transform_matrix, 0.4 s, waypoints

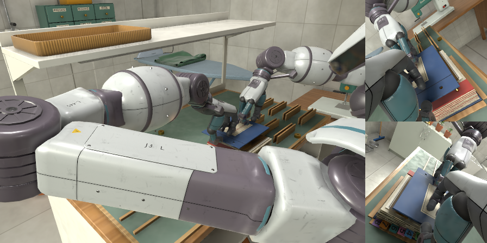R 569 -100 93, -1 11 -99, -19 98 11, 15, tips 24 33 133, 26 82 135, 9 54 93. L 539 47 90, 3 -11 -99, -19 97 -12, 15, tips 24 -33 133, 26 -82 135, 9 -54 93. Base. Camera -28 573 519, 76 -49 -43, -55 -84 -2
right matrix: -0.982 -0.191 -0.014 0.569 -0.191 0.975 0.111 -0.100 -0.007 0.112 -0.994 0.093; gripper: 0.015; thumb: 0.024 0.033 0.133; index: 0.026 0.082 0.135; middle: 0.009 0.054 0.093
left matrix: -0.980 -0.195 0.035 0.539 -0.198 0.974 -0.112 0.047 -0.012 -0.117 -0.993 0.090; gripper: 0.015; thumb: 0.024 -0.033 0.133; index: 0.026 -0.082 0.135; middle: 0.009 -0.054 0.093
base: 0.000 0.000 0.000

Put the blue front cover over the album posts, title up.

right matrix: -0.981 -0.195 -0.024 0.544 -0.196 0.974 0.114 -0.098 0.001 0.117 -0.993 0.091; gripper: 0.001; thumb: 0.024 0.041 0.130; index: 0.026 0.083 0.135; middle: 0.008 0.055 0.094
left matrix: -0.981 -0.193 0.029 0.516 -0.195 0.974 -0.113 0.044 -0.006 -0.117 -0.993 0.090; gripper: 0.000; thumb: 0.024 -0.043 0.130; index: 0.025 -0.083 0.135; middle: 0.009 -0.054 0.092
